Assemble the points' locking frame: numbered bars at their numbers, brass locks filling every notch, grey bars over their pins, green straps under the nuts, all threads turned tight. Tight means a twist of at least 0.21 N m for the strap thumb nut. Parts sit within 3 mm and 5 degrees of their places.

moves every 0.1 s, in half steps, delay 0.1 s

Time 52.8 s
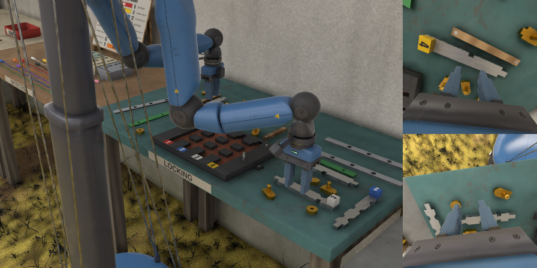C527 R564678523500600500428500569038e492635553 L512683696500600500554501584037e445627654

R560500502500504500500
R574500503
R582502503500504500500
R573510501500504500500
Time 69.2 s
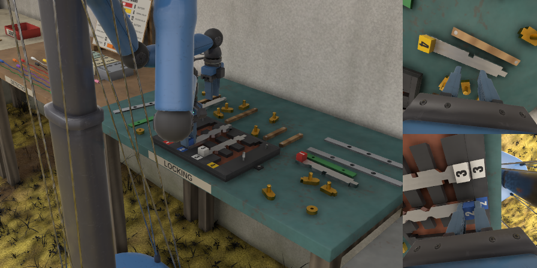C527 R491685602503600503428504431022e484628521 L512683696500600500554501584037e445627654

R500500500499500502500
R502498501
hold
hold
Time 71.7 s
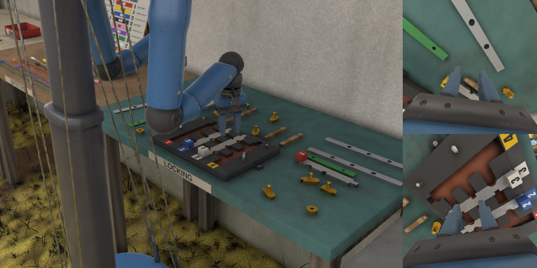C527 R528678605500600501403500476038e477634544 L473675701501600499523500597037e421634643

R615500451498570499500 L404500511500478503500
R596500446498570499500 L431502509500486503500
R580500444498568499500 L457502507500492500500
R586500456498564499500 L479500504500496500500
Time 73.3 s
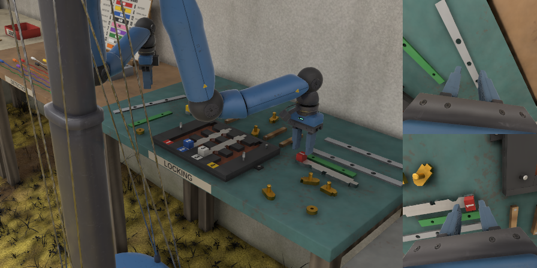C527 R580683586500600500432500573038e504633561 L449675704500600500504500600037e413635635

R500498500
hold
hold
R500518500
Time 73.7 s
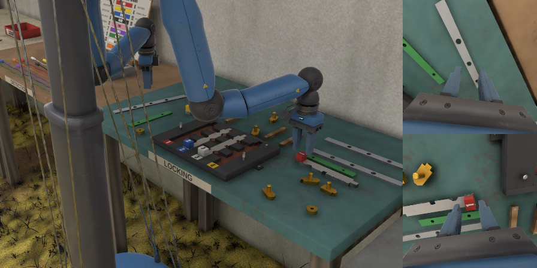C527 R580683586500600500431500573038e505633561 L449675704500600500504500600037e413635635

R501534498
R500530497
R500520500500500500462
R500512500
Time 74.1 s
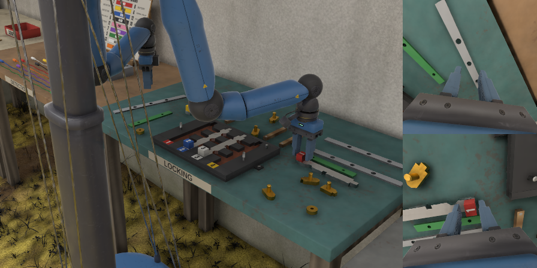C527 R581689586500600500431500573038e504633561 L449675704500600500504500600037e413635635

R500506500
hold
hold
hold
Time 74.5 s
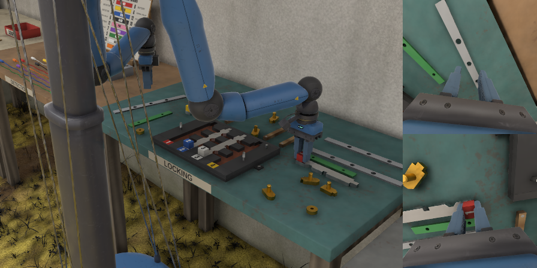C527 R581690586500600500431500573022e504633561 L449675704500600500504500600037e413635635

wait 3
R500486500
R500468500
R498444499498500499500
R492424501497496498500
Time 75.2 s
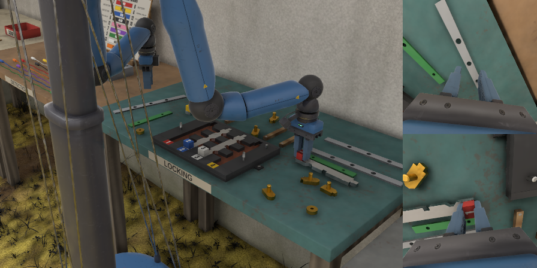C527 R580688586499600501432498573022e504633561 L450675704500600500504500600037e413635635

R471428508497486498500
R449446516498474499500
R423470523498464499500
R405486530498456499500
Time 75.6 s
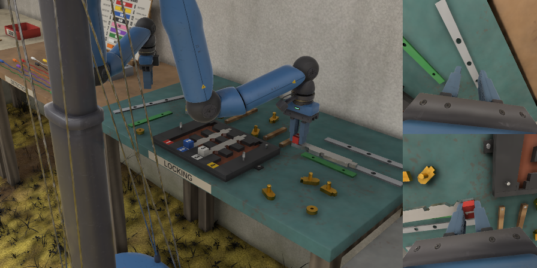C527 R574674588499600501424499565022e501634561 L450675704500600500504500600037e413635635

R401496539498452499500
R408496549498450499500
R421496565498450499500
R430498579500450497500
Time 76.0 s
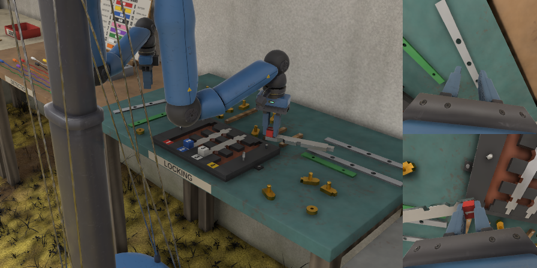C527 R553673596499600500406499534022e488635556 L449675704500600500504500600037e413635635

R422498589500450497500 L500500500
R407498589501452498500
R380496571501452498500
R356496550501450498500
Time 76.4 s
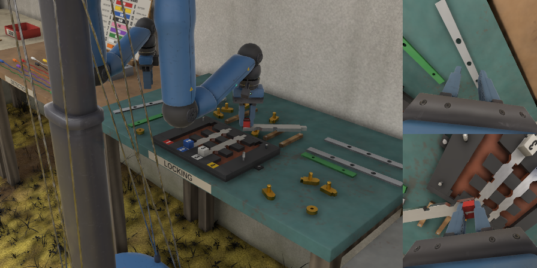C527 R535673614499600500400499496022e486635555 L450675704500600500504500600037e413635635

R345496528501450498500
R345496510501450498500
R357496491501452498500
R375498480502454501500
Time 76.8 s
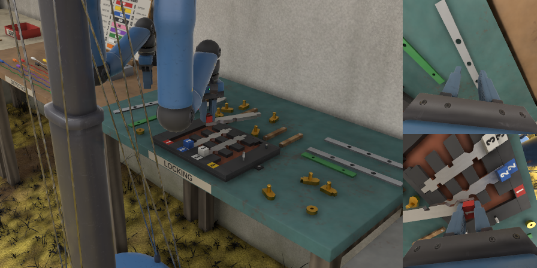C527 R502673621500600499409500459022e484635547 L449675704500600500504500600037e413635635

R406504477502462501500
R438510479501472498500
R467526487501484498500
R487538494
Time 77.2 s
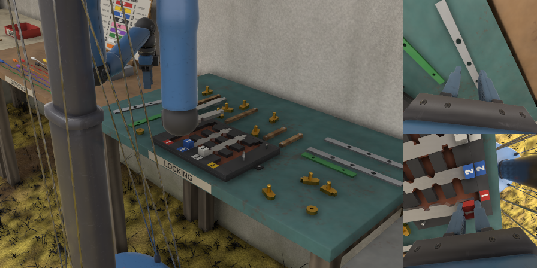C527 R481674616500600499425499434022e488634539 L449675704500600500504500600037e413635635

R497534498
R500522500
R500508500
hold
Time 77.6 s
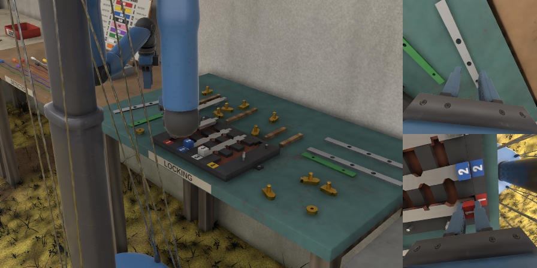C527 R479682615499600499427498432022e488633537 L449675704500600500504500600037e413635635

hold
hold
R502496501502498497500
R499500502505498494500
R499502502509500492500
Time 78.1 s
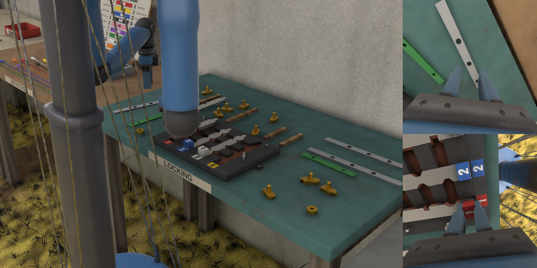C527 R479683616500600499427499432022e488633537 L449675704500600500504500600037e413635635

R498504499509500492500
R498506499
R498506499
R500504500502500497500
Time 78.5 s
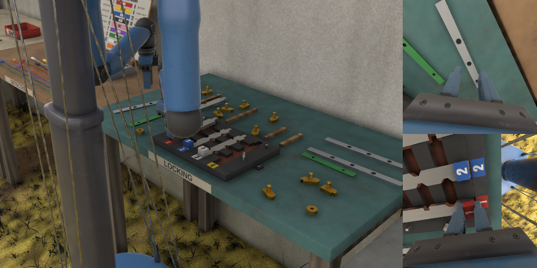C527 R479685615503600503427504432022e489633535 L449675704500600500504500600037e413635635

R500502500501500498500
R500500500500500500500
R502498501500500500500
hold
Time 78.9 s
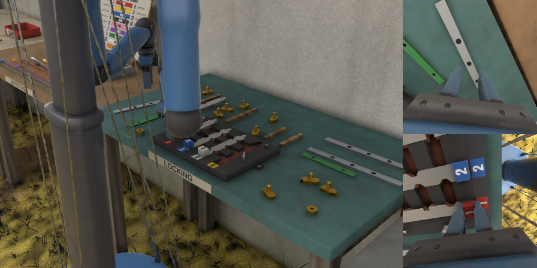C527 R479686615503600502427503432022e489633535 L449675704500600500504500600037e413635635

hold
hold
R500484500
R502472501
R502478501501500498500
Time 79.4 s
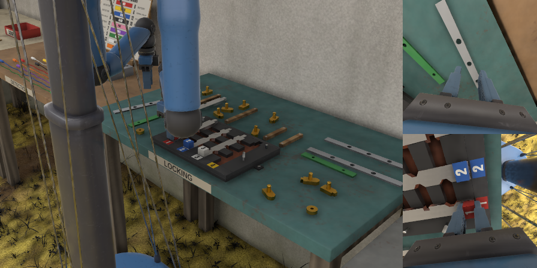C527 R479685615502600502427503432022e489633535 L449675704500600500504500600037e413635635

R500490500
hold
hold
R500500500
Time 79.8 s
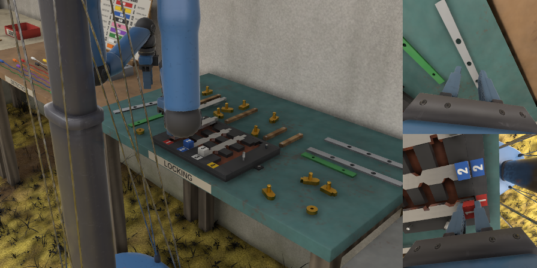C527 R479683615501600501427502432022e489633536 L449675704500600500504500600037e413635635

R500504500504500495500
R500506500
R500506500504500495500
R500504500
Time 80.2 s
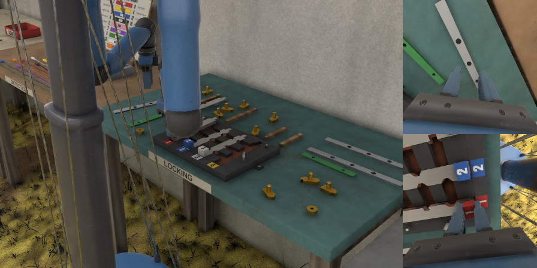C527 R479684615503600502427503432022e489633535 L449675704500600500504500600037e413635635

R498500499501500498500
R498500499500500500500
R502500501500500500500
R502498501500500500500
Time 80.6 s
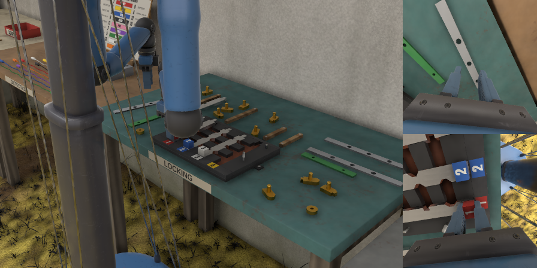C527 R479686615502600502427503431022e489633535 L449675704500600500504500600037e413635635

hold
hold
R500500500
R499508502500498500510
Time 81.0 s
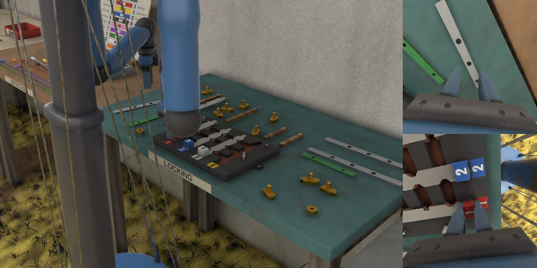C527 R479686615501600500427501431022e489633536 L449675704500600500504500600037e413635635

R502506501500498500509
R502502501
hold
hold
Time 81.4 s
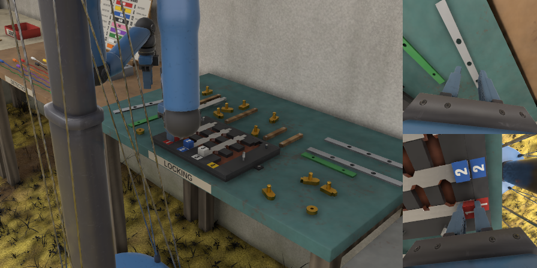C527 R479687615500600500427500431022e489633536 L449675704500600500504500600037e413635635

hold
hold
hold
hold
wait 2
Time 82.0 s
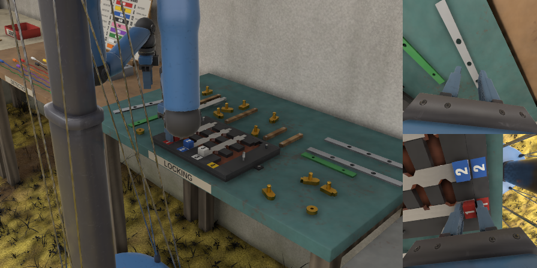C527 R479687615501600501428501431031e489633536 L449675704500600500504500600037e413635635

R498500499
hold
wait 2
R500486500 L491498505500496500500
R500470503500500500507 L480498512500492500500
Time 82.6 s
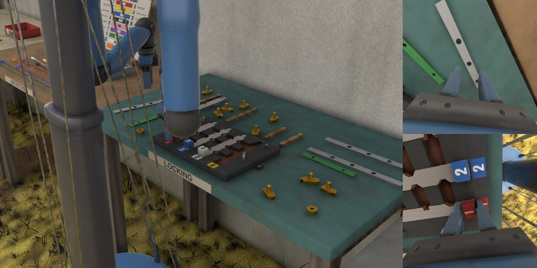C527 R479688615501600501428501431031e489633536 L449675704500600500504500600037e413635635

R501458511 L464500523500486500500
R503454525 L448500533499480502500
R509468550 L442500538500476503500
R513488571 L445500538502476501500
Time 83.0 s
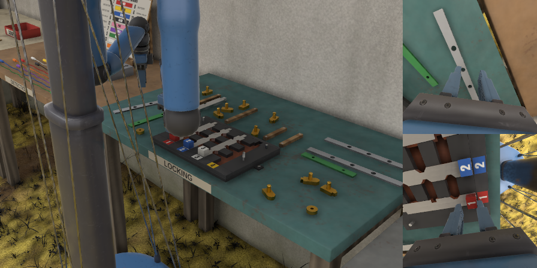C527 R479679618501600501428501431031e488634539 L442675709500600500494500600037e414635637

R518496590 L460500527500482500500
R522498604 L475498516500490500500
R523498610 L489498507
R522498611 L499500502
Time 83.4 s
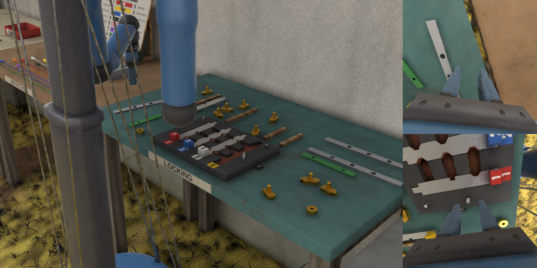C527 R483678637501600500428501431038e486635559 L432674715500600500480500598037e414635640

R523498613502498501500 L500500500
R522498611
R521498606
R517502598
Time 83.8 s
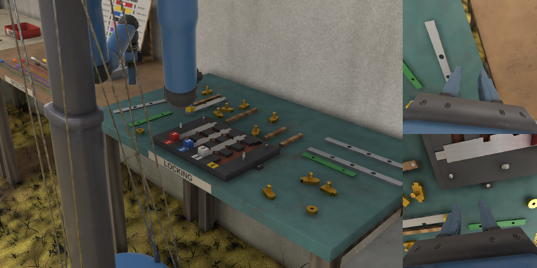C527 R488677663500600500428500430038e487631583 L432674715500600500480500598037e414635640

R515512578
R511522554
R505524529
R501522511
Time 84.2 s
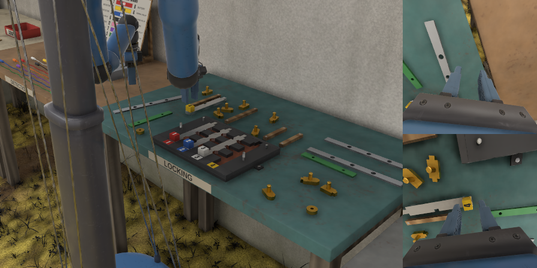C527 R491680680500600500428500430038e488623600 L432675715500600500480500598037e414635640

R500512503
R500504500500500500500
hold
hold
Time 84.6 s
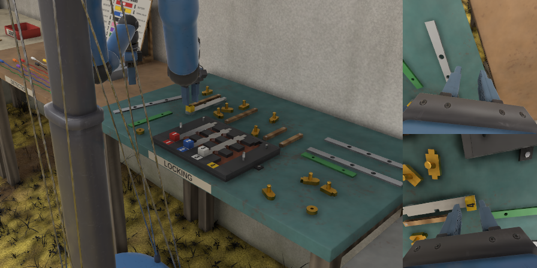C527 R491683682500600500428500430038e488622602 L432674715500600500480500598037e414635640

R498518499
R498536499
R498534499
R498522499500500500462
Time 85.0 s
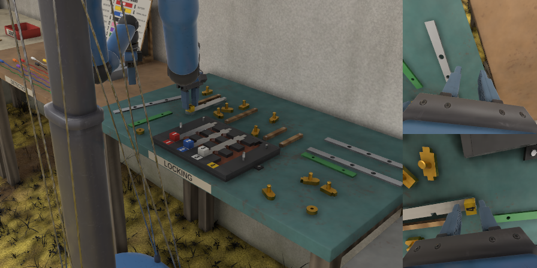C527 R491688682500600500428500430038e488622602 L432675715500600500480500598037e414635640

R500512500
R500504500
hold
hold
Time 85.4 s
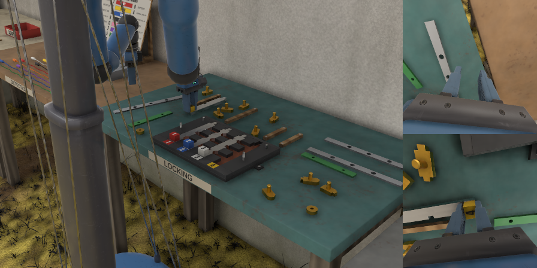C527 R491691682500600500428500430022e488622603 L432675715500600500480500598037e414635640

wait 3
R500486500
R501470498
R503444500
R502428494
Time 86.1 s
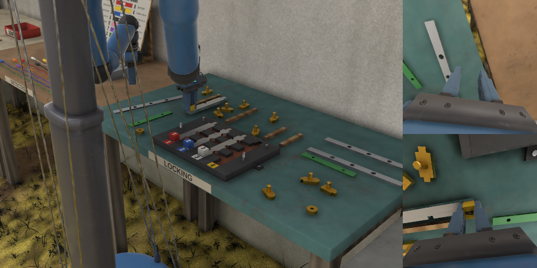C527 R491688681499600499428499430022e488622602 L432675715500600500480500598037e414635640

R505426474
R510440449
R516466421
R523486401501502498500
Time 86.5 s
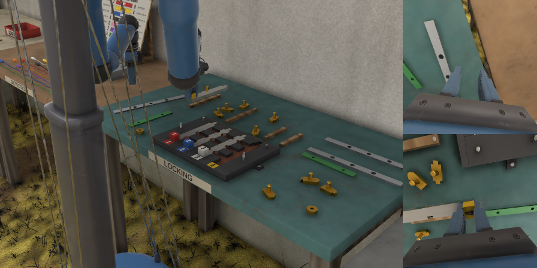C527 R492674676500600500428499430022e488625596 L432675715500600500480500598037e414635640

R527496386
R527498381
R527498379
R526496383
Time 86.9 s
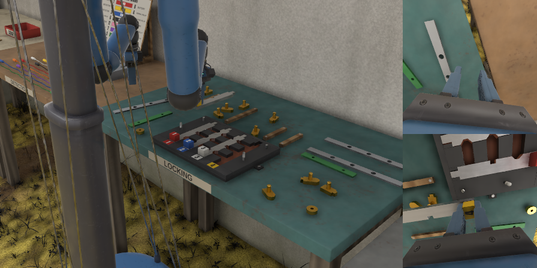C527 R498673652499600500428499431022e489633575 L432675715500600500480500598037e414635640

R531496400
R537498415
R538498407501502498500
R536498390
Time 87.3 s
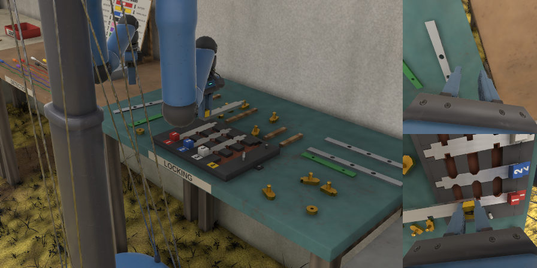C527 R505673629499600500428499431022e486635554 L432674715500600500480500598037e414635640

R532498375
R530496368
R523496368
R517498376
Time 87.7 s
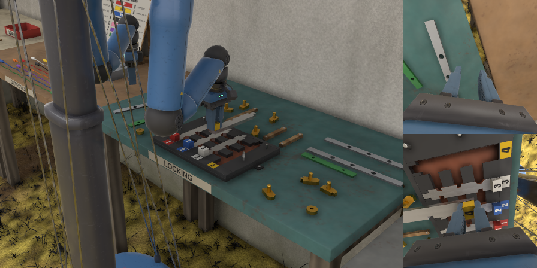C527 R513673602498600500427499431022e474632535 L432675715500600500480500598037e414635640

R508502397
R501510424
R501526457
R502540481
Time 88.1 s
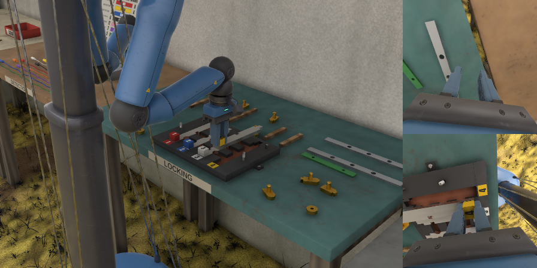C527 R515674579498600500427499432022e454625529 L432674715500600500480500598037e414635640

R501534496
R500522500
R500508500
hold
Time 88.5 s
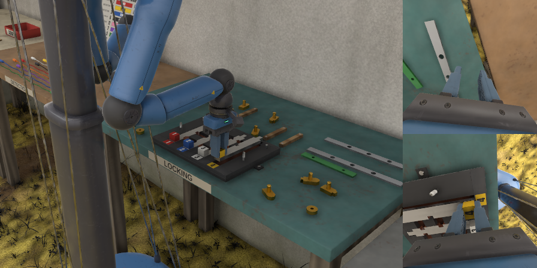C527 R515682577499600499427498431022e452624529 L432674715500600500480500598037e414635640

hold
hold
R502500501506500492500
R502504501509500489500
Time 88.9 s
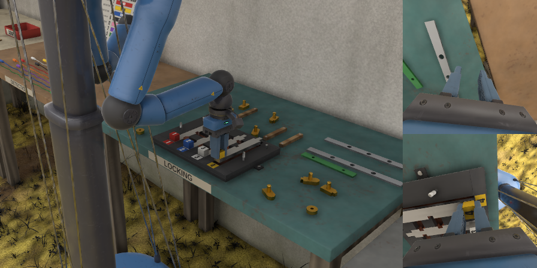C527 R515683577499600499427499432022e451624529 L432674715500600500480500598037e414635640

R500504500
R500506500
R500504500502500497500
R500502500
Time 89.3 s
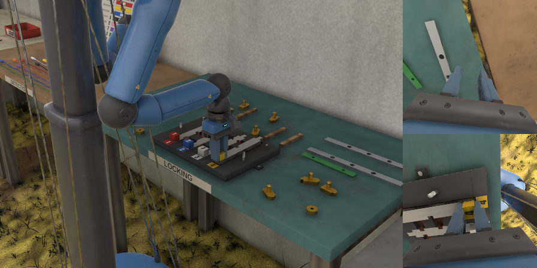C527 R515685577502600502427503432022e449623528 L432674715500600500480500598037e414635640

R500500500501500498500
R500500500499500502500
hold
hold
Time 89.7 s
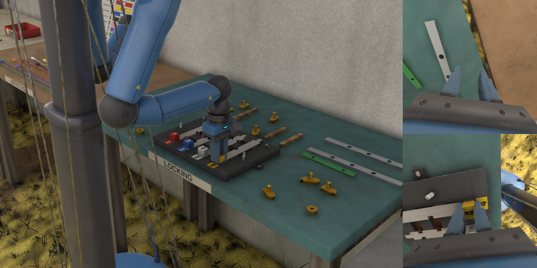C527 R515686577501600501427502432022e450623528 L432674715500600500480500598037e414635640

hold
R500498500502502497500
R502506501500502500510
R502508501500502500509
hold
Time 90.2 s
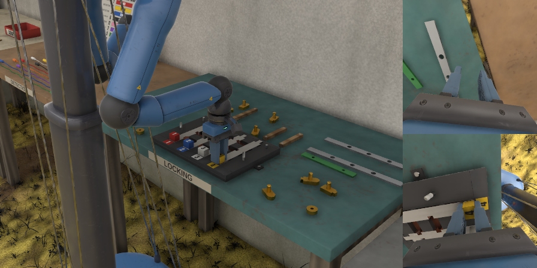C527 R515687577500600500427500432022e451624529 L432674715500600500480500598037e414635640

R501498498
hold
hold
hold
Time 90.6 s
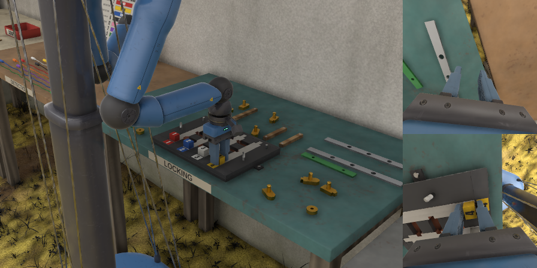C527 R515687577501600501427501432031e450623529 L432675715500600500480500598037e414635640

hold
hold
R500486500
R500472503500500500497
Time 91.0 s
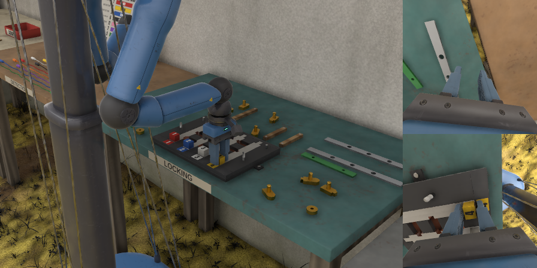C527 R515687577501600501426501432031e450623529 L432675715500600500480500598037e414635640

R504460511500504500500
R513454523500508500500
R526468544500514500500
R539486564499522502500
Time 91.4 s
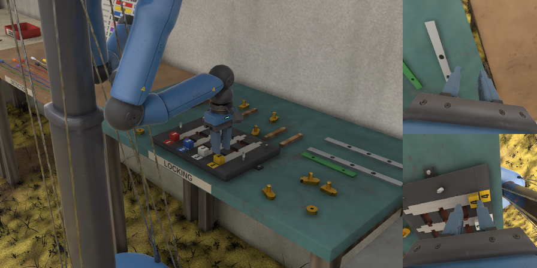C527 R517678580502600501423502436028e453625529 L432674715500600500480500598037e414635640

R550496582499530502500
R558500594502538501500
R559498600502544501500
R556498600500550500500
